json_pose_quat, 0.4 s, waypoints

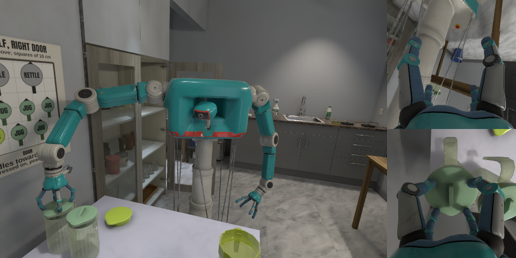R 341 -640 963, 0 -1 -100, 83 56 0, 78, tips 0 -45 123, 46 0 123, 0 46 123, -46 0 123. L 22 282 685, 24 -68 -69, 18 73 -66, 126, tips 0 73 123, 73 0 123, 0 -73 123, -73 0 123. Base. Camera 1143 -203 1476, -96 12 -24, 11 99 4
{"right": {"position": [0.341, -0.640, 0.963], "rotation": [0.003, 0.467, 0.884, -0.002], "gripper": 0.078, "thumb": [0.000, -0.045, 0.123], "index": [0.046, 0.000, 0.123], "middle": [0.000, 0.046, 0.123], "ring": [-0.046, 0.000, 0.123]}, "left": {"position": [0.022, 0.282, 0.685], "rotation": [0.148, 0.039, 0.919, -0.364], "gripper": 0.126, "thumb": [0.000, 0.073, 0.123], "index": [0.073, 0.000, 0.123], "middle": [0.000, -0.073, 0.123], "ring": [-0.073, 0.000, 0.123]}, "base": [0.000, 0.000, 0.000]}

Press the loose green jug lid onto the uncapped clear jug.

{"right": {"position": [0.341, -0.640, 0.947], "rotation": [0.000, 0.467, 0.884, -0.003], "gripper": 0.079, "thumb": [0.000, -0.046, 0.123]}, "left": {"position": [0.022, 0.281, 0.685], "rotation": [0.147, 0.039, 0.919, -0.364]}, "base": [0.000, 0.000, 0.001]}
